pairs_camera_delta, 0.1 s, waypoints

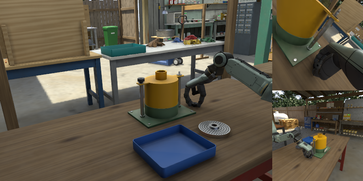R 297 65 1151, 5 95 32, -77 -17 62, 24, tips 19 33 148, 30 76 150, 8 77 150, -13 51 67. Camera 459, -4 -95 -32

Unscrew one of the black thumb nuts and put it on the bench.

position x=+0 y=+2 z=+0 rotation rx=+0.0 ry=+0.1 rz=-0.1 grip=+5 thumb thumb_x=+0 thumb_y=-3 thumb_z=+0 index index_x=+0 index_y=+3 index_z=+0 middle middle_x=+0 middle_y=+3 middle_z=+0 ring ring_x=+0 ring_y=-1 ring_z=+1
